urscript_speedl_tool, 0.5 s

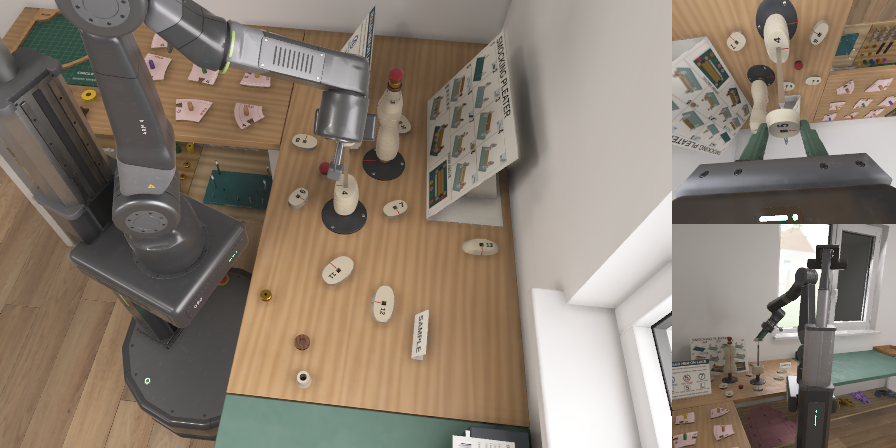R 33 775 729, 7 77 63, -99 0 12, 45. Base. Camera 1096, 1 84 54, 100 -1 0

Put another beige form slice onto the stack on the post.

speedl(in_tool([0.046, 0.000, 0.054, 0.00, -0.01, -0.01]), a=5)
rq_move(177)
set_base([0.000, 0.000, 0.000])
